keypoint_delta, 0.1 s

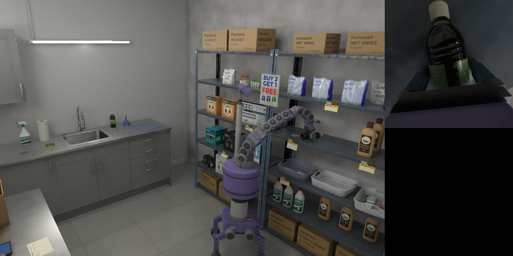R 1099 833 2405, 27 96 6, 20 0 -98, 94. Base. Camera 2003, 0 30 96, 100 0 0

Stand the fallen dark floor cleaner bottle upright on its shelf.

R499504500501500500501500500
